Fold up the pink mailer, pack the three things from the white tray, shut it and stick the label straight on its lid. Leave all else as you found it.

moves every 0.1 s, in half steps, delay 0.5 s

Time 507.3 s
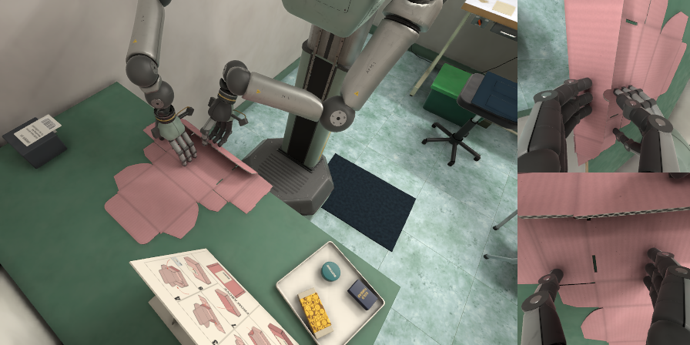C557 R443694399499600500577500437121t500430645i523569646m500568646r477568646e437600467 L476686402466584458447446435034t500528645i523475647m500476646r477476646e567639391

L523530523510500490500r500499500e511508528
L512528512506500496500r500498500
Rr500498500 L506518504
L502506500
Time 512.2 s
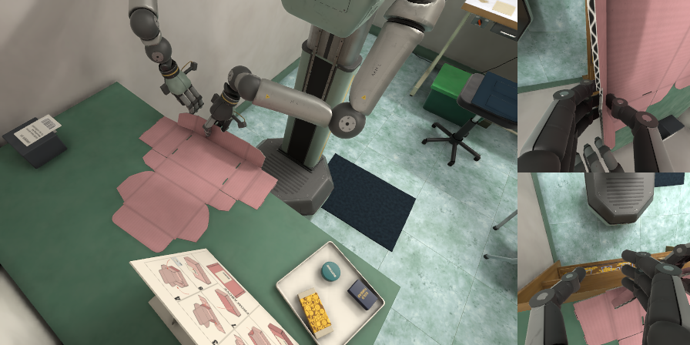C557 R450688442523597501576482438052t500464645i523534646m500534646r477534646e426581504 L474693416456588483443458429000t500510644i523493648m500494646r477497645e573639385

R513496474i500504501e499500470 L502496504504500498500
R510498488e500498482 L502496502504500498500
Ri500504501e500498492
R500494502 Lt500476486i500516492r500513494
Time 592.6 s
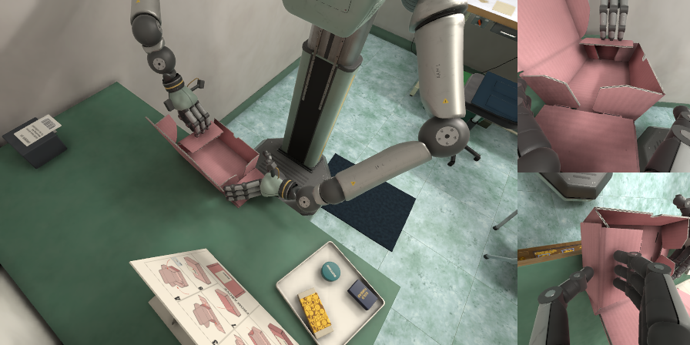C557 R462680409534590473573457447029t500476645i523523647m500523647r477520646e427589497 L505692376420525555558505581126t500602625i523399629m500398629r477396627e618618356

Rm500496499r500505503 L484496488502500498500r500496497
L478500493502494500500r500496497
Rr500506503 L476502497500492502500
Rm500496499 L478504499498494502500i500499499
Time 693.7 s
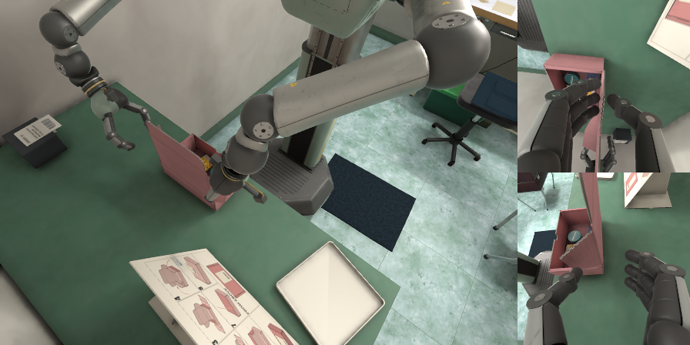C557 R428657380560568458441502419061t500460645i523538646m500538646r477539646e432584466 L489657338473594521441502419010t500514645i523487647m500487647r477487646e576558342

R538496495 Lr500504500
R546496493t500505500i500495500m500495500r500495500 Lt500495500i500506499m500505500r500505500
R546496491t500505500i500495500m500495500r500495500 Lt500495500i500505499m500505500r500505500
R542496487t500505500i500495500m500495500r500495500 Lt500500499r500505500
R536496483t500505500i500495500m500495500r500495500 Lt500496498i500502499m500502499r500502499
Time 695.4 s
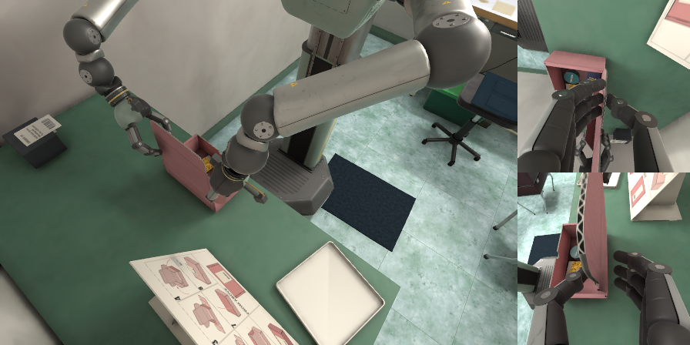C557 R445657372559568457440502420034t500470645i523522646m500522646r477522646e432590470 L489656338474594521441502419000t500509644i523494646m500493646r477493646e576558342

Ri500496500m500496500r500495500
Ri500496500m500496500r500495500
Ri500496500m500496500r500495500
Ri500496500m500496500r500495500
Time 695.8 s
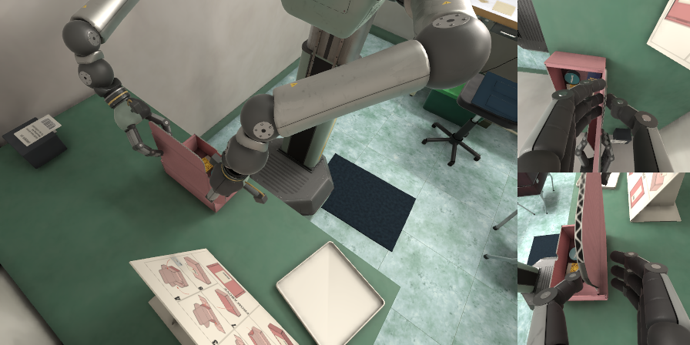C557 R445657370559568457440502420030t500470645i523517646m500517646r477516646e433589468 L489656338474594521441502419000t500509644i523494646m500493646r477493646e576558342

Ri500495500m500496500r500495500
Ri500495500m500495500r500495500
Ri500495500m500495500
Ri500495500m500495500r500500499
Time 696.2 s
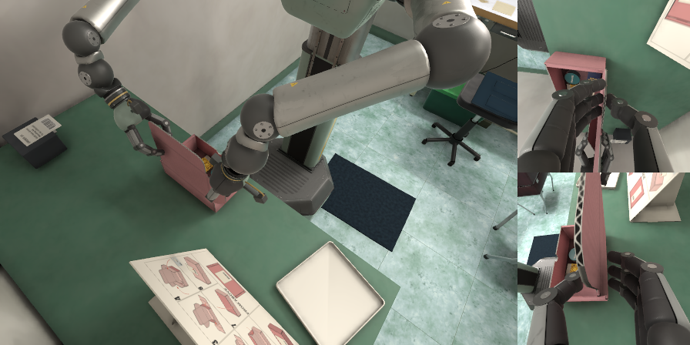C557 R445657370559568457440502420026t500470645i523513646m500513646r477512646e433589468 L489656338474594521441502419000t500509644i523494646m500493646r477493646e576558342

Rt500506499i500499499m500499499r500497499
Rt500514496i500496497m500497497r500494497
Rt500521494i500493496m500494496r500490496
R504498502m500493497
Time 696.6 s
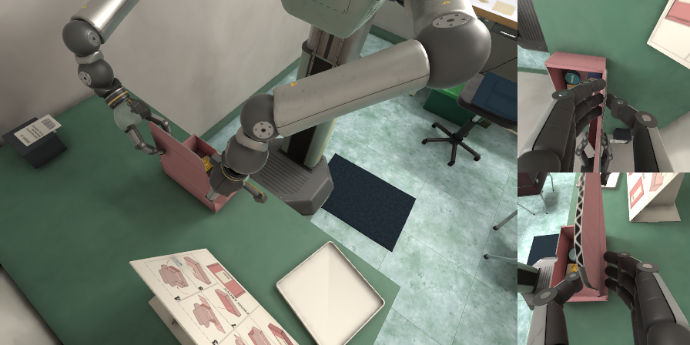C557 R445657370559568457440502420021t500469645i523508647m500508646r477507647e433589468 L489656338474594521441502419000t500509644i523494646m500493646r477493646e576558342

Ri500492497m500492497r500490496
Rt500505499i500495499m500495499r500493498
Rt500505499i500495499
Rt500506499i500495499r500493498
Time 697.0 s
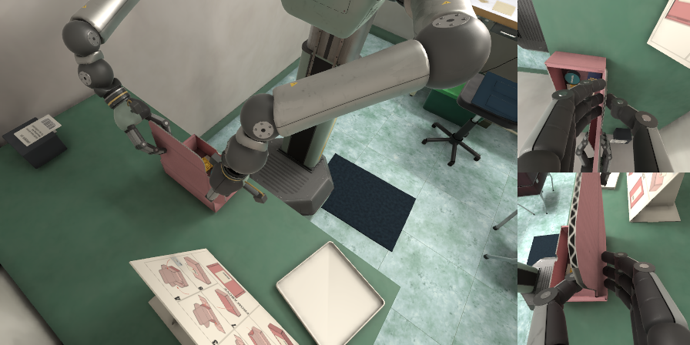C557 R445657370559568457440502420017t500471645i523506646m500506646r477505646e433589468 L489656338473594521441502419000t500509644i523494646m500493646r477493646e576558342

R500496502t500508497i500495498m500496499
hold
hold
Rt500509497i500495498m500496499r500493497 L504498502500492500500
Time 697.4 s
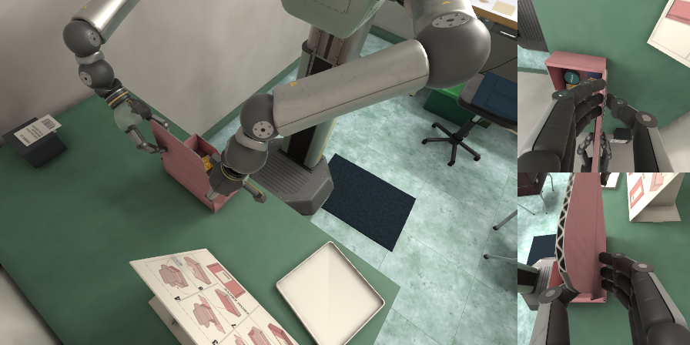C557 R445657370559568457440502420004t500480643i523502645m500501644r477501645e433590468 L489656338473594521441502420000t500509644i523494646m500493646r477493646e576558342

L506498506498480502500t500484492
L508498512498464502500e526504491
L508498516498450502500t500485492i500507497m500508496
L506496520498440502500
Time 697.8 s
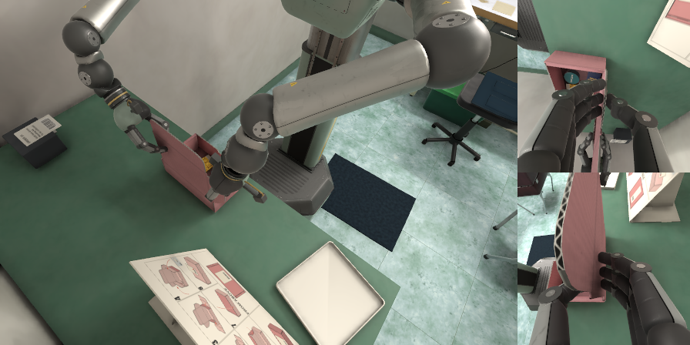C557 R445657370559568457440502420004t500479644i523501645m500501645r477500646e433589468 L489656338473594521441502419000t500509644i523494646m500493646r477493646e576558342

L507498524498434502500t500485493
L503498524500434500500i500505498m500507497
L499500524502434500500e486510502
L497498524502434500500e472502507
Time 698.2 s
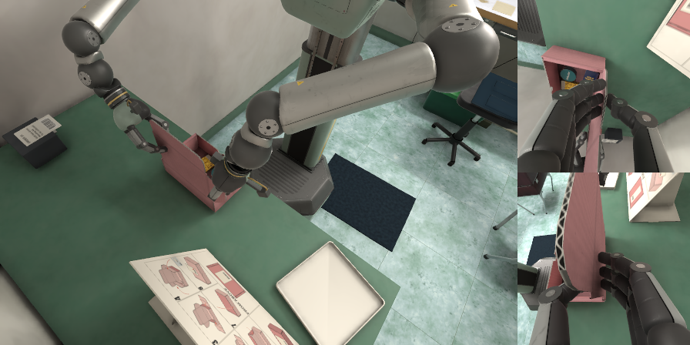C557 R445657370559568457440502420004t500479644i523501645m500500645r477499646e433589468 L490656339469594515457500410000t500509644i523495646m500493646r477492646e582558341

Rt500511497i500494498m500495498r500492497 L495498526500434500500
Rt500513496i500493497r500491496 L491498526500434500500
Rt500515494i500492496m500494497 L489500524500436500500
Rt500516494m500493497r500490495 L486500520502438500500
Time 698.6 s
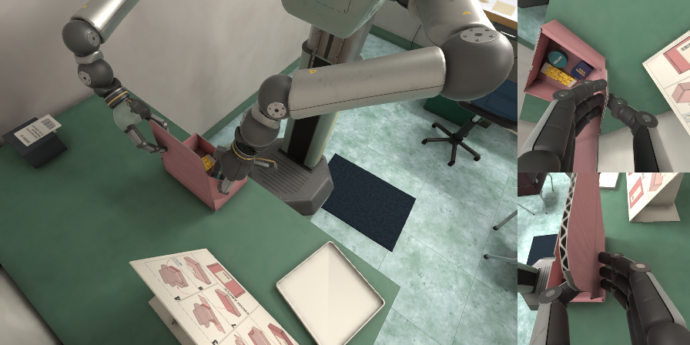C557 R445657370559568457440502420003t500479644i523501645m500500645r477499646e433589468 L491656343466594500498499400000t500509645i523495646m500493646r477491647e585561340

Ri500491496 L486498518502442500500
Rt500516494 L490498514500458500500
L494500510500472500500
L498500506500486500500
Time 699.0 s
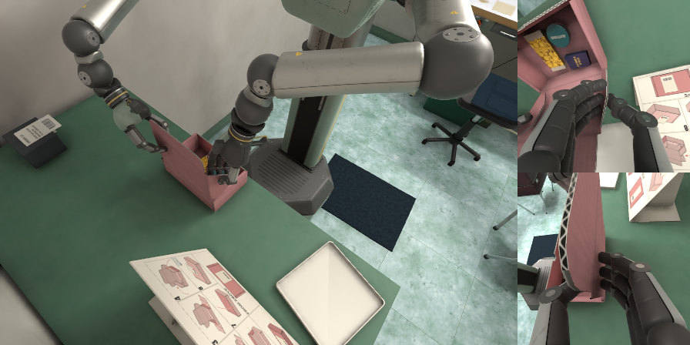C557 R445657370559568457440502420003t500479644i523500646m500500645r477499646e433589468 L490656347470594483546499411000t500509645i523495646m500493646r477492646e578562342

Rt500515495i500493497m500495498
Rt500517494i500492496m500494497
hold
L500498502500502502500t500489495i500505498m500505498r500506497
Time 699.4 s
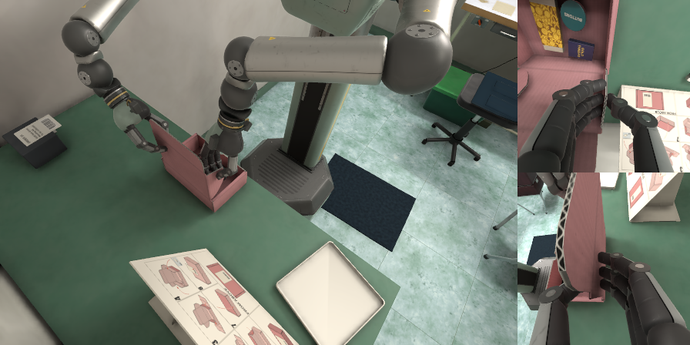C557 R445657370559568457440502420003t500479644i523500645m500499645r477498646e433589468 L487656350478594473577500436000t500509645i523495646m500493646r477493646e567564346

Rr500490494 L500498504502506512500t500496498i500502499m500502499r500502499e524504487
L500498508505512524500t500501500i500499500m500499500r500499500
L498498510509516530500
L496496510511520532500i500499500m500498500r500498501
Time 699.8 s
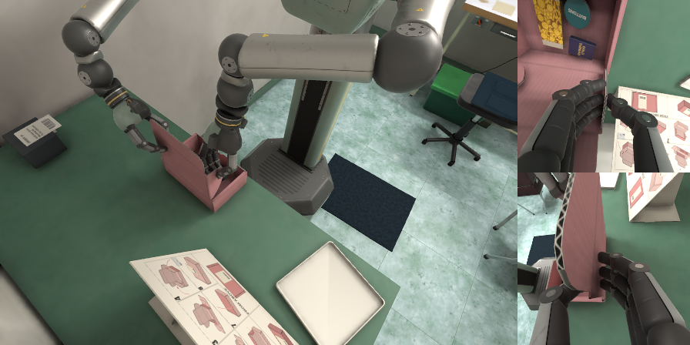C557 R445657370559568457440501420003t500479644i523500646m500500645r477499646e433589468 L486656351480594472581499441000t500509645i523494646m500493646r477493646e565564347

L494496510509522532500t500499499r500498500
L492496512507522532500t500500499i500498499m500496500r500496500
L494496514507522534500t500503498i500493499m500493500r500493500e576528488
L498494512507520532500t500507498i500488498m500490500r500490500e572528492
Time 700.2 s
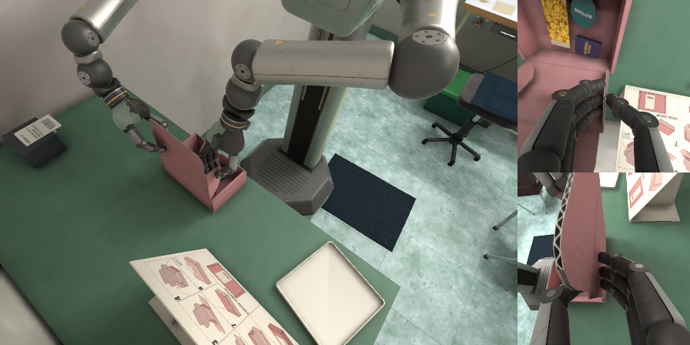C557 R444657370559568457440501420003t500479644i523500646m500499645r477499646e433589468 L486656352468592475577510437001t500512645i523493647m500493646r477493646e571565344

L506492502507512524500t500511498i500487500m500487500r500488500
L516490492508506516500t500514498i500487500m500487500r500487500
L534486479512506516500t500516498i500489501m500487501r500487501
Rt500511496i500495498m500496499r500492496 L547482465520502518500t500518498i500488500m500488500r500487500
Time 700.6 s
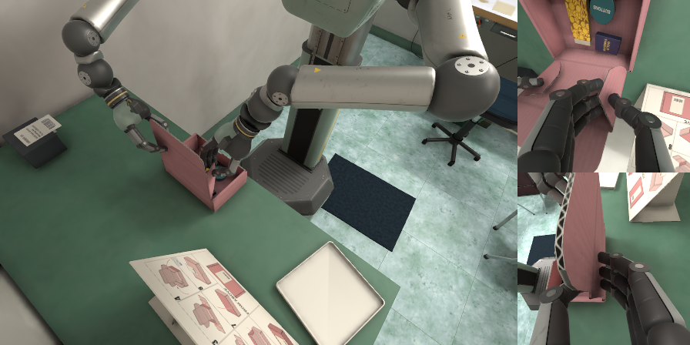C557 R445657370559568457440501420003t500479644i523500646m500499645r477499646e433589468 L483655355442581489559533426009t500517646i523490646m500489646r477489646e593572338

L547478453542488507500t500514499i500488500m500488500r500487500
L539476447562474495500t500506501i500490500m500490500r500490500
Ri500494497m500496498 L529474445570468484500t500500502e510488500
L523480449572464478500e490486496
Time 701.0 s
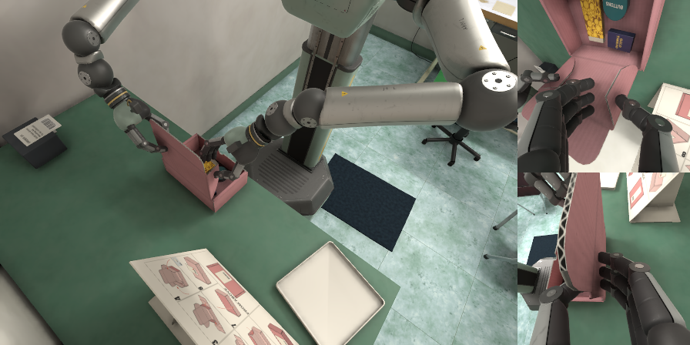C557 R445657370559568457440502420003t500479644i523500646m500500645r477499645e433589468 L487653353430572499548545425037t500530644i523475646m500475646r477476646e607576338

L511490458569462474500
L503502464567460470500
L495514472563458467500
L489522474563456465500
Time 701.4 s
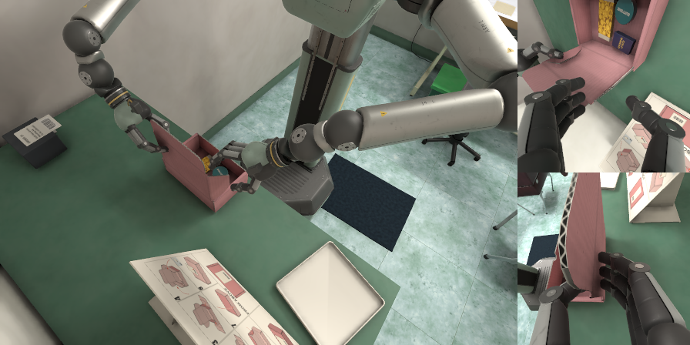C557 R445657370559568457440502420003t500479644i523501646m500500646r477499646e433589468 L495648342430569515559569458060t500542644i523463646m500464646r477463647e618575339

L487528478561458465500
L488528480559458463500
L484526486555456465500
L484526496549456469500
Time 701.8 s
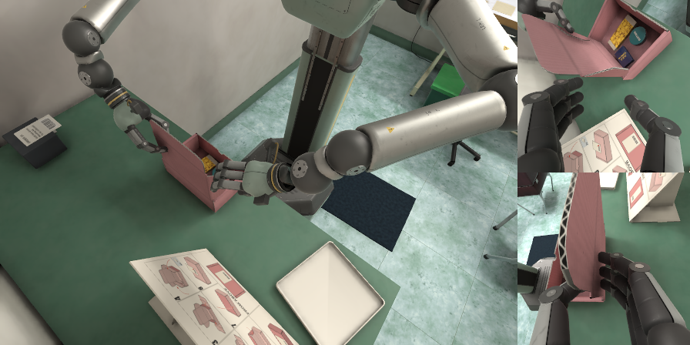C557 R445657370559568457440502420003t500479644i523500646m500500646r477499646e433589468 L496649334437571531577562514060t500540645i523462646m500462646r477462647e611575338

L488522504535464477500e460518507
L492514506522476485500e474512505
L496506506510488494500
L500502504
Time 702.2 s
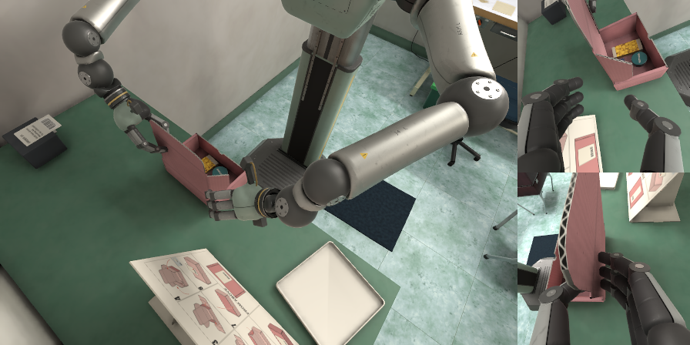C557 R445657370559568457440502420003t500479644i523500646m500500646r477499646e433589468 L494654330444570544578528555060t500540645i523462646m500462646r477462647e599579339

hold
hold
L491496528500500498500t500498500i500502500m500502500r500502500
L477496553t500495500i500505500m500505500r500505500
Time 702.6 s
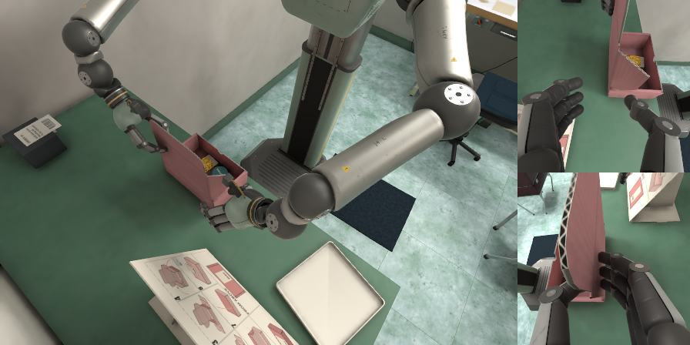C557 R445657370559568457440502420003t500479644i523500646m500500646r477499646e433589468 L491659330444568547565501576060t500540645i523462646m500462646r477462647e591583340

L477498557
L481498546t500495500i500505500m500505500r500505500
Rt500512496 L481498538500502500500t500495500i500505500m500505500r500505500
Rt500514495i500493497m500495497r500490495 L479498535t500495500i500505500m500505500r500505500
Rt500515494m500494497r500489495 L479500529t500495500i500505500m500505500r500505500
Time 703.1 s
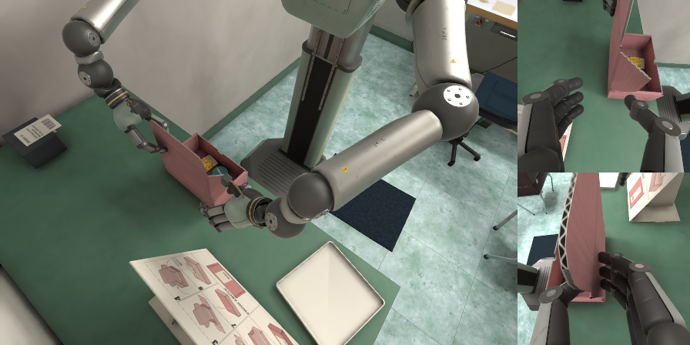C557 R445657370559568457440502420003t500479644i523500646m500500646r477499646e433589468 L489659334444568547564500576059t500539645i523463646m500463646r477463647e591585340

Rt500516493i500492496m500493496r500489494 L479498525t500495500i500505500m500505500r500505500
Rt500517493m500493497 L480498520t500495500i500505500m500505500r500505500
Ri500492496r500488494 L482498514t500501500i500505500m500505500r500505500
L486498510t500502500i500505500m500505500r500505500
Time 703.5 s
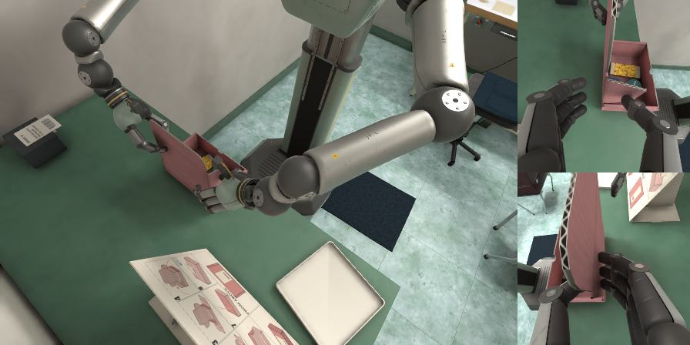C557 R445657370559568457440501420003t500479644i523500646m500500646r477499646e433589468 L484658343445568548565500576048t500534645i523468646m500469647r477469647e590587341

L488498506i500505500m500505500r500505500
L490498502i500505500m500505500r500505500
L492498500i500505500m500505500r500505500
Li500505500m500505500r500505500
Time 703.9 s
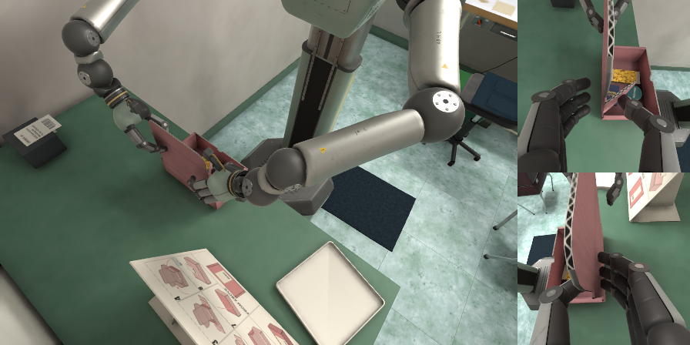C557 R445657370559568457440501420002t500479644i523500646m500500646r477499646e433589468 L480659346445569548565500576038t500529645i523473646m500474647r477474647e588588342

L498496502i500505500m500505500r500505500
L498496504i500505500m500505500r500505500
L498498502i500505500m500505500r500505500
R512500500500502500500 L504500498500498500500i500505500m500505500r500505500
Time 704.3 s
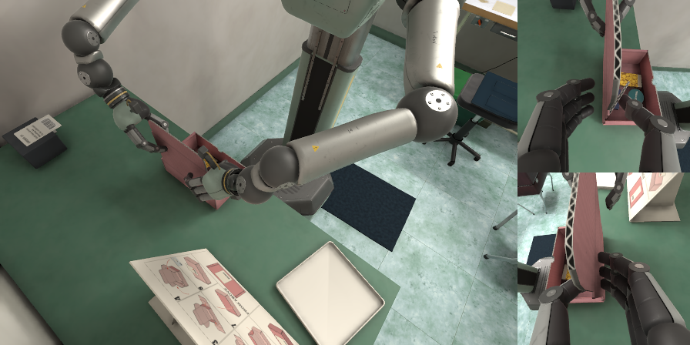C557 R445657370559568457440501420002t500479644i523500646m500500646r477499646e433589468 L477659347445568548565500576034t500531645i523479646m500479647r477479647e585588342

R518500496498504500500 L510500494500496500500i500505500m500505500r500505500
R520500494498504500500 L514500492500494500500i500505500m500505500r500505500e510494496
R520500496498504502500 L512500492i500505500m500505500r500506500e508496500
R514500498 L508500494i500505500m500505500r500506500
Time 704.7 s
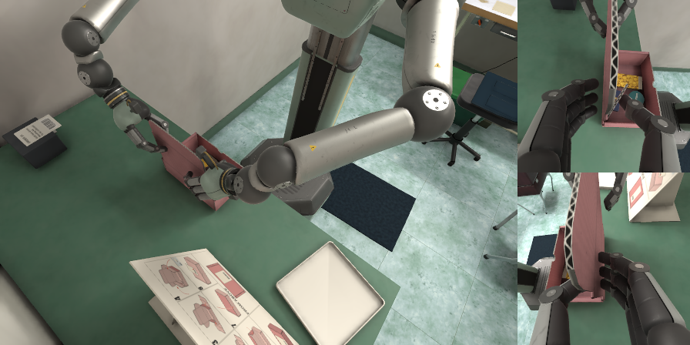C557 R445657370559568457440502420002t500479644i523500646m500500646r477498646e433589468 L476659347445568548565500576028t500531645i523485646m500485647r477485647e584588342

L504500500500498500500i500502500m500502500r500502500
Lt500495499i500501499m500501499r500501499
Lt500488497i500504497m500504497r500504497
Lt500481495i500507496m500508496r500508495
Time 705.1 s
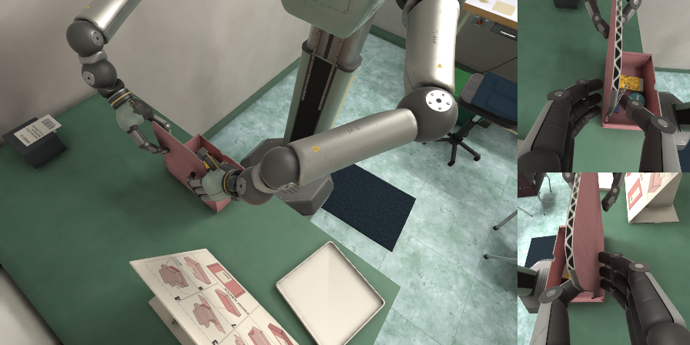C557 R447658369558568455438501421002t500479644i523500646m500500646r477498646e433591470 L478659346444569546563499577023t500531645i523490647m500490647r477490647e586588342

Li500507497m500508496r500509495
Lt500487497i500506498m500507498r500509497
Lt500495499i500505499r500506499
Lt500495499i500505499m500505499
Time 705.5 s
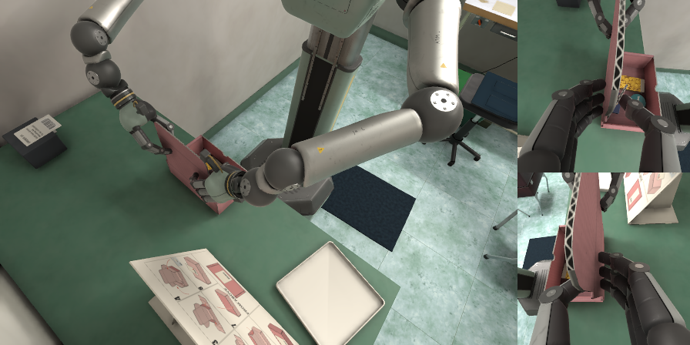C557 R448658369557568454438500422002t500479644i523500646m500500646r477498646e433592471 L479659345443569546563500578019t500530644i523494646m500494646r477494647e587588342

Li500505499m500506499r500506499
Lt500493498i500505499
Rt500512496i500493497m500495498r500491495 Lt500494498i500504499m500504499r500504499
R500500502500502500500t500504499i500498499m500498499r500497498 L500498500500502500500t500498499i500501499m500501499r500501499
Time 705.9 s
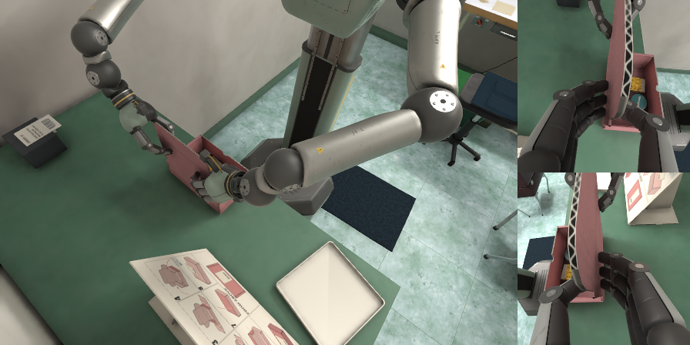C557 R448658368557568454438500422002t500479644i523500646m500500646r477498646e433592471 L479659345443569546562499578004t500520643i523498644m500498644r477498644e587588342

R500500502500504500500t500499500i500501500m500501500r500501500 L500498500498504500500t500500499i500499500m500499500r500499500
R502498506500504500500 L504498504i500498500m500498500r500498500
R504498510i500501500m500501500r500501500 L510496506500502502500t500501500i500498500r500498500
R506498514t500499500i500501500m500501500r500501500 L516496504m500498499r500498499
R504498518t500497500i500503500m500503500r500502500 L518496502500500500500t500502500i500497499m500497499r500497499
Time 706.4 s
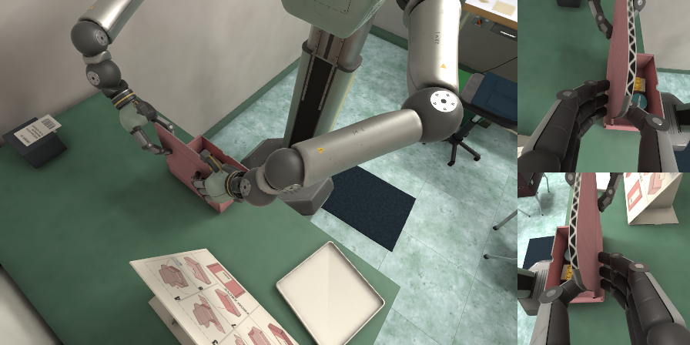C557 R448658368557568454437500422003t500479644i523500646m500500646r477499646e433592471 L479659345444569546563500578004t500522644i523500645m500500645r477500645e587588342

R499496522t500493500i500510500m500510500r500509500 L522496499t500506500i500490500m500490500r500490500
R493496526t500488500i500517500m500517500r500515499 L526498497t500512500i500482500m500482500r500482500
R489496526t500484499i500522499m500523499r500521498 L530498491t500516500i500475500m500475499r500474499
R483498526t500481499i500521500m500521500r500525498 L530498485t500520500i500479501m500479501r500478500
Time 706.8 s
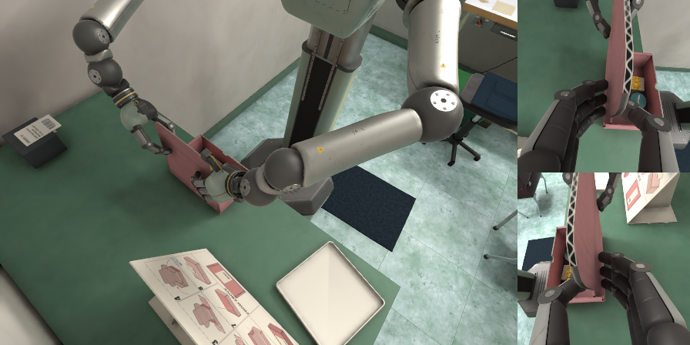C557 R449657369556568453436500423007t500477644i523502646m500502646r477501647e432593473 L479659346444568547564500577009t500524644i523497645m500497646r477497646e588588342

R475498525i500517500m500517500r500521500 L529498477t500517500i500482501m500482501r500482501
R471496523t500489501i500514501m500514501r500516501 L527498473t500512500i500487501m500486501r500487501
R478486515i500510500m500510500r500509501 L520500482t500509500i500488501m500488501r500488501
R490474510500500502500t500498501 L514502494502502500500t500509500i500488500m500488500r500488500
